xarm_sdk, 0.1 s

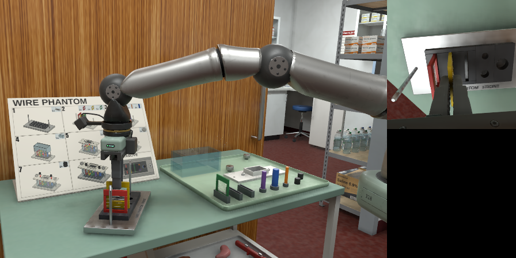R 748 -143 953, 0 0 -100, -24 -97 0, 4. Base. Camera 739 643 1242, -21 -96 -19, -98 21 4
arm.set_servo_cartesian([748.3, -142.5, 952.9, 179.9, 0.2, -13.8])
arm.set_gripper_position(31)
base.move(0.0, 0.0, 0.0)

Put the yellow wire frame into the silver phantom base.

arm.set_servo_cartesian([748.3, -142.5, 947.4, 179.9, 0.2, -13.8])
arm.set_gripper_position(0)
base.move(-0.1, 0.0, 0.0)
